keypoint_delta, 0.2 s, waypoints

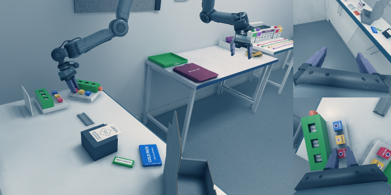R -361 630 1168, 38 92 -9, -24 0 -97, 25. L 592 394 1298, -9 63 -77, -99 -10 3, 94. Base. Camera 1613, 4 49 87, 100 -8 0

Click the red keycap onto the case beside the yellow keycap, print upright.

R501505501495501475506501524 B500500500
